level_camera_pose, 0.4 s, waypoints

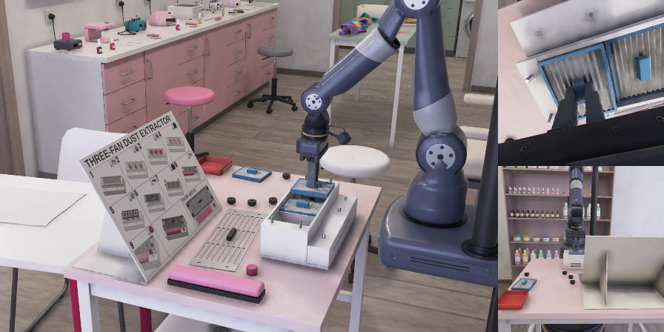R 176 606 1495, 0 100 0, -35 1 -94, 13. Base. Camera 718, 1 35 94, 100 -2 0
R544652624500600500465501406013 B500500500

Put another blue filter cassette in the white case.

R544653624500600500465501406007
